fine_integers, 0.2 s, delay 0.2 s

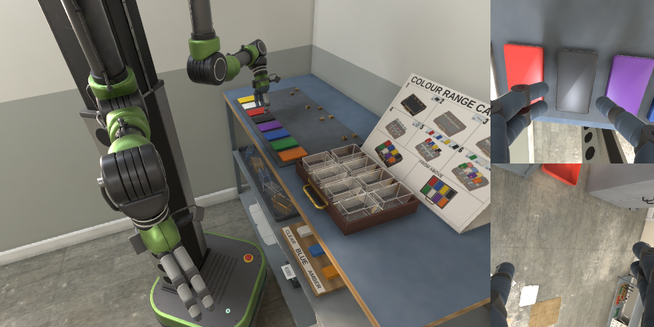R 294 -426 174, 46 -31 -83, 69 -47 56, 126, tips 0 -75 146, 12 74 147, -12 74 147. L 158 472 69, -3 5 -100, 60 -79 -6, 52, tips 0 35 145, 12 -34 146, -12 -35 146. Base. Camera 513 -628 643, -31 73 -60, 94 33 -9
29383,-42649,17381,22921,12159,3663,12610,0,-7486,14559,1151,7367,14672,-1152,7367,14672,15787,47193,6871,-29240,-9853,220,5221,0,3496,14503,1152,-3406,14643,-1152,-3464,14628,0,0,0

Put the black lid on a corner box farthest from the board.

29375,-42618,17395,22925,12161,3659,12610,0,-7483,14560,1152,7360,14675,-1151,7360,14675,15872,47198,4427,-29588,-9968,37,5952,0,3896,14503,1151,-3806,14643,-1152,-3764,14628,16,-7,-3
